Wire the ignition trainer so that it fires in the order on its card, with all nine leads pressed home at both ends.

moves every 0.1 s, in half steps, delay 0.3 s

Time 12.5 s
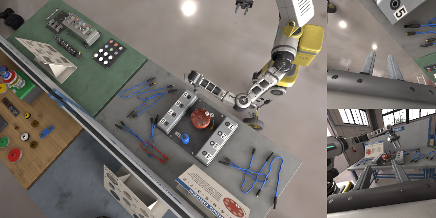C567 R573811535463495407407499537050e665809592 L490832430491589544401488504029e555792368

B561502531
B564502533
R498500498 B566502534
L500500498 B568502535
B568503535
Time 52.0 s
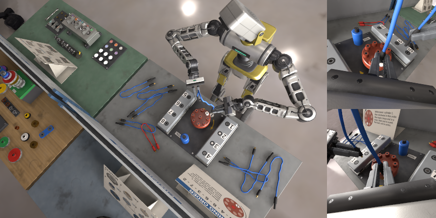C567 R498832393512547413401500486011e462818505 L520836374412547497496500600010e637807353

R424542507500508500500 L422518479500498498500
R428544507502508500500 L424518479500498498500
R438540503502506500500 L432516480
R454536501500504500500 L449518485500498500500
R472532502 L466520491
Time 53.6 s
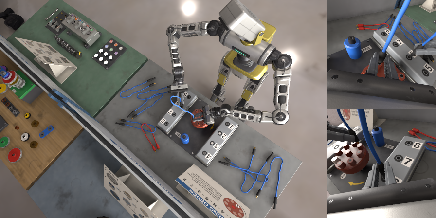C567 R471854395504549413400500495016e463817514 L490848366413549495495500600015e608814352

R500522500 L500514500
R500522500 L500516500
R502524500 L500520500
R500528500 L500522498
R500528500 L500524498
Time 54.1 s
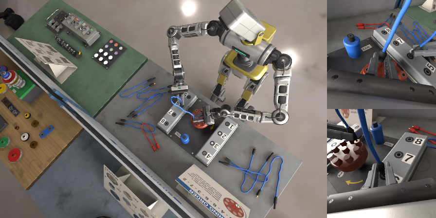C567 R471858395504548413400500495016e464819514 L490851366412548495495500600015e608816353

R500534498e501508494 L500530498
R500542498e501508492 L500534498
R500540498 L500536498
R502534498 L500534498
R500536498
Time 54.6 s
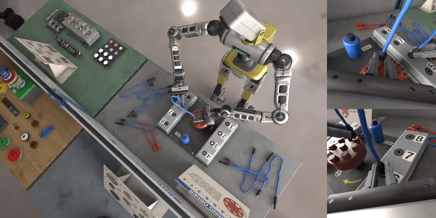C567 R471862395504547412400500495017e464821513 L490852366412546495495501600015e609818354

hold
R500528500 L500526498
R502520500 L500520498
R502514498 L500512498
R502508498 L500506498
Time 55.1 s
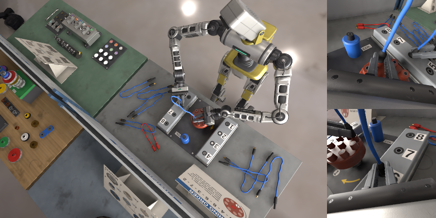C567 R471863395504546411400499495016e465822513 L490853366411546495495501600015e609819354

R502506500
hold
hold
R500500500500500500500 L500500500500500500500
hold
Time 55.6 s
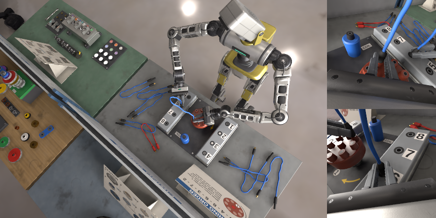C567 R471863395504548412400500495016e464821513 L490853366412548496495500600015e608817353

hold
hold
hold
R500500500500500500511 L500500500500500500511
hold
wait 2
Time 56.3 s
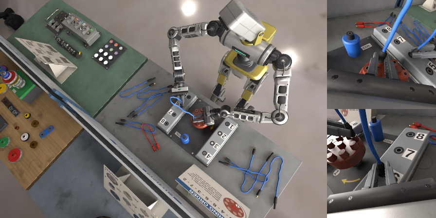C567 R471863395504548412400500495016e465821513 L490853366412548495495500600015e608817353

R499498508502500500500 L506498499
R499490522 L516494500
R497480535504504499500 L527488502
R492474542506510499500 L531482503
R482474539509520495500 L531478501500500502523
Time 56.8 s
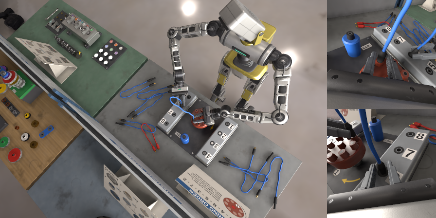C567 R470863395504548412400500495027e464821514 L491853366412548496495500600026e609817353

R468476531515532492500 L531476501501504504500
R458476529521544489500 L533468501503508510500
R454476527520550485500 L537458503505512517500
R456476527520550483500 L543450504506516525500
R456478529520552483500 L547442505510518529500
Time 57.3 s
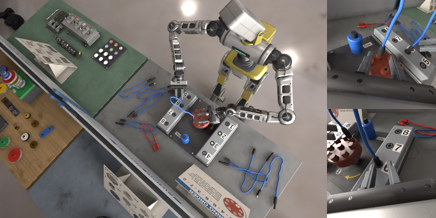C567 R466856405493555417401503511027e466816522 L499847367412547496496500600050e617814352

R456482529519552481500e488496474 L551438504510520529500
R456486531517552481500 L553438504510520529500
R458490531517552481500 L555440502510522527500
R460494530515552480500 L559446501510524523500
R460496530513552480500 L565452502509528521500
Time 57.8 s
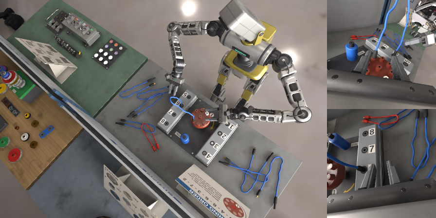C567 R454850413468572439419512557027e464815518 L511833368404525513512493599049e634805352

R462498532513552478500 L569460504507530517500
R462502532511552478500 L573466503502534514500
R464502532509552478500 L575472503500536510500
R466504529509552476500 L577480502497538509500
R466506529506552475500 L579486502495538507500e522510511
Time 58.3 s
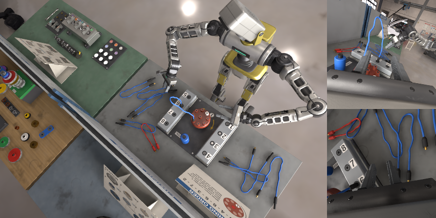C567 R443848422461586469460514591027e462816510 L529818368407502537536490593049e647791355

R468506527502552475500 L573490501495536505500
R470506527501552478500 L563492501497532505500
R470506527499552478500 L548492499497526505500
R467506525496552476500 L534494499497518505500
R469506523494552477500 L520496501498510502500
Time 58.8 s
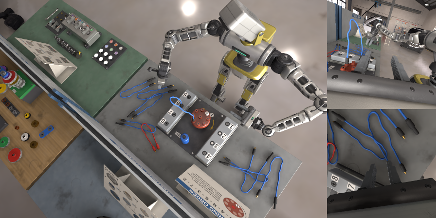C567 R433849430473596492512512599027e461817503 L550812369425496566566497575049e654790359

R469506523491552479500 L508500501
R469506521489552479500 L500502500500502500500
R471506521487550482500
R474504516488542486500
R479502511491530491500
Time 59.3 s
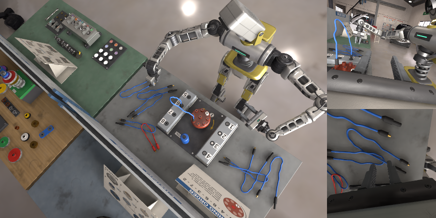C567 R424851437492600496561507579027e460817501 L559810369435495576576500565049e655790360

R489502506495518495500
hold
hold
R500500500500500500500
hold
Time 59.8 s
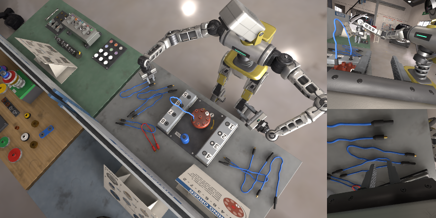C567 R418852441502599488585504553027e461817502 L559811369436495576576500565049e654790359

B504500500
B516500500
B532500500
B545500500
L497502494 B549500500
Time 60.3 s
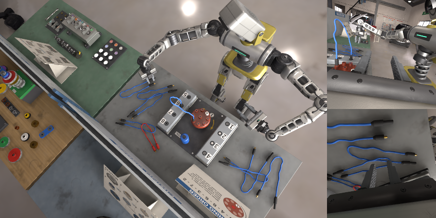C567 R418852440503599488585504552027e460817502 L558810368436495576576500565049e654790359

B545500500
B534500500
B518500500
B504500504
B498500514
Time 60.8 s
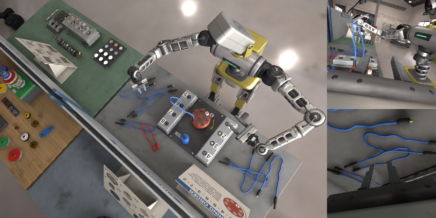C567 R402852422503599488585504552027e446817484 L543811349436495576576500565049e640790342

B499500529
R499502496 B501500543
R499502494 L502502498 B502500554
B503500562
R502498500 B503500568
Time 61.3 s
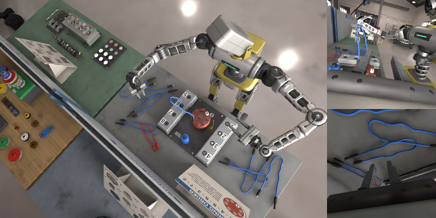C567 R403852410503599488582504557027e442817475 L547810347431495572572500569049e641790342

B503500571
B503500570
B503500566
R500500500 B502500559
B501500550
